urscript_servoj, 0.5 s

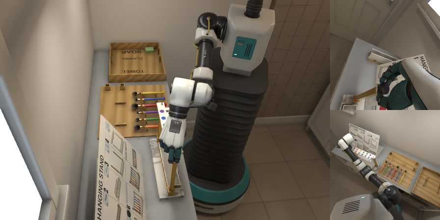R joints 62 -7 71 -5 -95 1, 673 -175 258, -1 0 -100, 100 2 -1, 24, tips 15 27 124, 24 66 126, 6 67 125, -10 43 56, -22 42 51. Torso joints 345. Base. Camera 1276 -101 1016, -72 -15 -68, -25 97 6
servoj([1.0868, -0.1144, 1.2440, -0.0900, -1.6566, 0.0187])
rq_move(191)
set_thumb([0.015, 0.027, 0.124])
set_index([0.024, 0.066, 0.126])
set_middle([0.006, 0.067, 0.125])
set_ring([-0.010, 0.043, 0.056])
set_little([-0.022, 0.042, 0.051])
set_torso([0.345])
set_base([0.000, 0.000, 0.0000])

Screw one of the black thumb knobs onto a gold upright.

servoj([1.1227, -0.0242, 1.2209, 0.2352, -1.6986, -0.3053])
rq_move(193)
set_thumb([0.015, 0.025, 0.124])
set_index([0.024, 0.066, 0.125])
set_middle([0.006, 0.063, 0.125])
set_ring([-0.010, 0.040, 0.066])
set_little([-0.021, 0.039, 0.060])
set_base([0.000, 0.000, 0.0004])
